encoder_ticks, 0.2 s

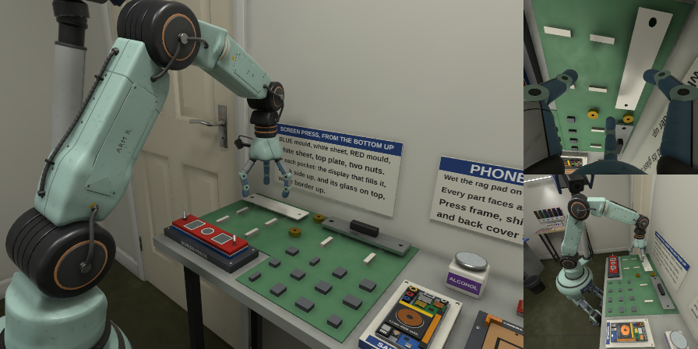R joints -39 15 93 -9 62 31, 390 302 79, 1 1 -100, 98 20 1, 104, tips 0 -60 146, 52 30 147, -52 30 147. Torso joints 106. Base. Camera 147 -530 422, 25 91 -33, 96 -27 0
1603,2221,3106,1947,2750,2403,104,0,-60,146,52,30,147,-52,30,147,106,0,0,2048

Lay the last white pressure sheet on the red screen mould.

1596,2309,2985,1943,2772,2214,104,0,-60,146,51,29,146,-52,30,146,106,0,0,2048
